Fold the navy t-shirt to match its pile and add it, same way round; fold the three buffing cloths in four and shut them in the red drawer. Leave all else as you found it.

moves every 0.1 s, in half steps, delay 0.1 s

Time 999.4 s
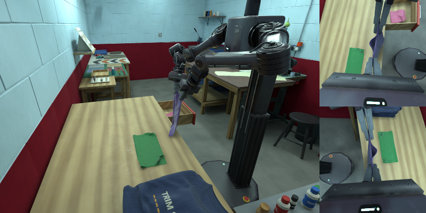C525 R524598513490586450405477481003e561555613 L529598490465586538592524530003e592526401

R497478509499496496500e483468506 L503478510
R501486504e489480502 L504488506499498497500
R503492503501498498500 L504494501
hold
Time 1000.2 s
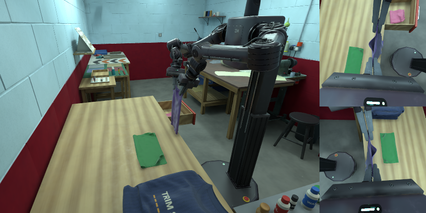C525 R523593515495586449404481477003e557548615 L529593493468588534592521532003e586524404

R502498501
hold
hold
hold
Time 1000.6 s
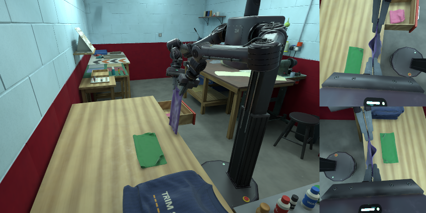C525 R523593515495586449404481477003e557548615 L529593493468588534592521532003e586524404

B499496501
B499489502
B498481504
B497474505
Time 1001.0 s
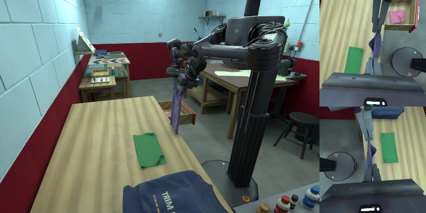C525 R523593515495586450404482477003e556548617 L529593494468588535592521532003e587524406

B496467506
B496461507
B495456508
B494451509
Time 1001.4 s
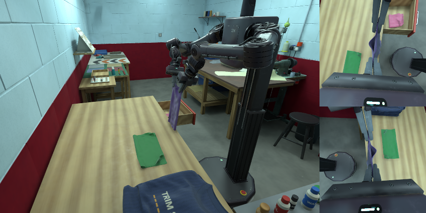C525 R523593528496586449405481475003e555548629 L529593506467588534592521534003e588524419

B494447510
B494443511
B493439511
B493437512
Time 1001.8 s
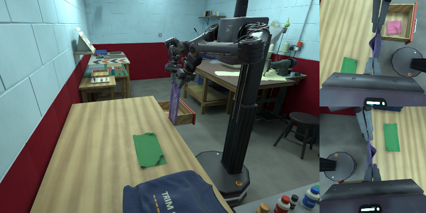C525 R522593548498586449406481472003e551548650 L530593526466588533591521537003e591524441

B493436512
B493436512
B493436512
B493437512
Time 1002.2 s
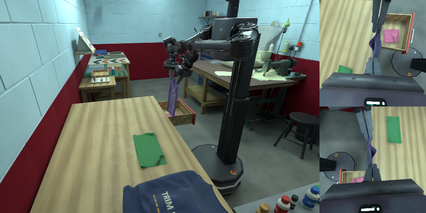C525 R521593573500586449407481469003e546548675 L529593551465588531589521540003e594524468

B493439511
B493442511
B494445510
B495450509
